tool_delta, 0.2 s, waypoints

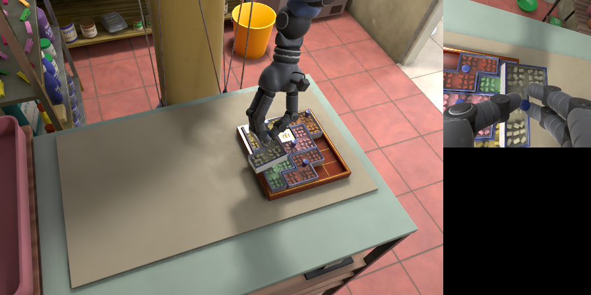R 153 684 534, -9 85 -52, -91 -28 -30, 5, tips 0 -5 171, 15 23 178, -15 22 178. Base. Camera 828, 3 81 58, 100 -4 0

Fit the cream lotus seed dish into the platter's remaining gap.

R514453492500501500495t500513493i500501500m500483494 B500500500
